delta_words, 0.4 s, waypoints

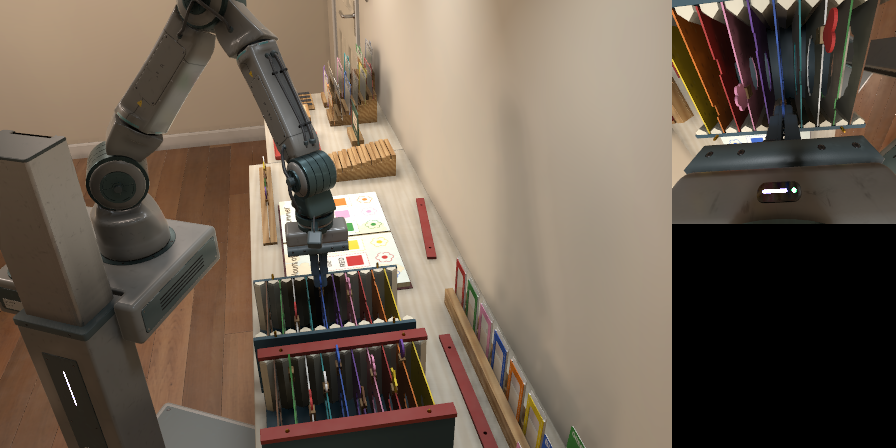R -67 703 957, 0 100 0, -99 0 -12, 2. Base. Camera 847, -3 52 85, 100 5 0

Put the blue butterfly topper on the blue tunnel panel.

R right 0 open 12 B500500500
